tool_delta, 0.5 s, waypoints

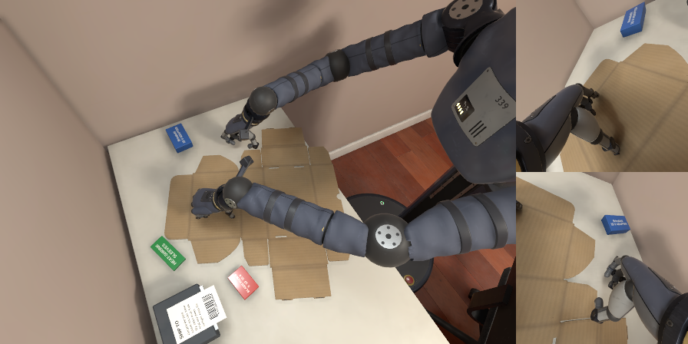R -54 744 548, 18 98 -8, -91 20 36, 29, tips 16 17 107, 16 77 108, 6 44 75, -10 40 67, -21 39 59. L -136 764 335, 2 100 -1, 95 -2 -32, 73, tips 15 12 123, 15 -107 123, 6 -43 75, -10 -40 66, -21 -39 60. Base. Camera 776, 0 85 52, 100 0 0

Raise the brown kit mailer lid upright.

R543573496499500500501t500500500i500500500m500500499r500500500l500500500 L501502513502500500498t500499500i502497499m500500499r500500500l500500500 B500500500
